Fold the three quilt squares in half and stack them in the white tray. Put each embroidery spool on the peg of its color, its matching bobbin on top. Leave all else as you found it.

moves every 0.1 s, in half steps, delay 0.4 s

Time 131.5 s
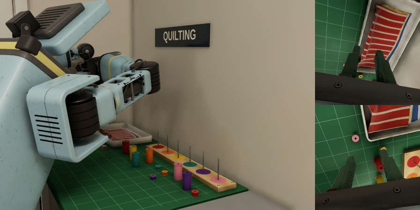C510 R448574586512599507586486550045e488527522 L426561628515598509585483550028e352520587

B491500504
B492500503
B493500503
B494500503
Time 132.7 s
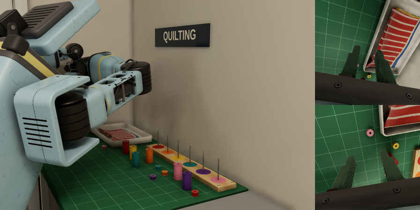C510 R439574580512599508584486553045e481527517 L416561620515598509583483553028e343520577

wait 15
R506502499502508501500
R509504496502516501500
R515508495502522501500
R518510494503528502500
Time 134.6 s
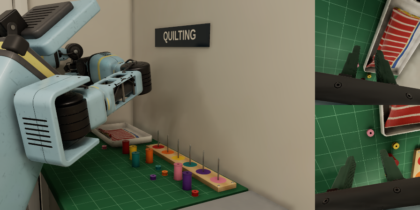C510 R439574580512599508584486553045e481527517 L416561620515599509583483553028e343520577

R519510496505532503500
R522510495505534503500
R522510495503534502500
R522510495503534502500
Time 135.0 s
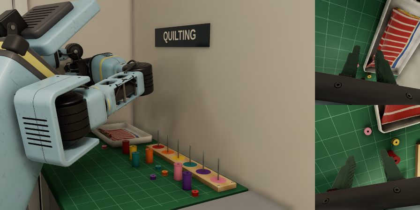C510 R441575579512599508589486544045e483527516 L416561620515598509583483553028e343520577

R522510495503534502500e515498491
R522510495503536502500
R523510493505536503500
R521512492505534503500
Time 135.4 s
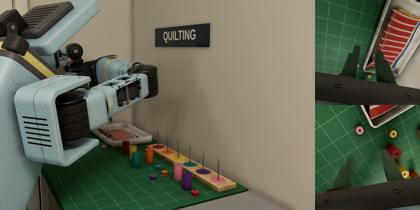C510 R446578578512599508598487517045e486529515 L416561620515598509583483553028e343520577

R522510495503534502500
R520510494503534502500
R520510494503534502500
R522510495505534503500
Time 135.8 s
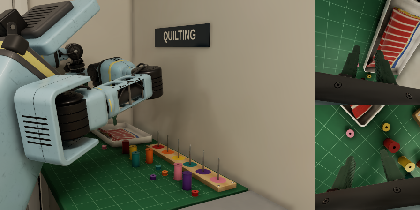C510 R451580576512599508599489490045e490530512 L415561620515598509583483553028e342520577

R522510495505534503500
R522510495503534502500
R520510494503534502500e515500488
R520510494503534502500e516500486
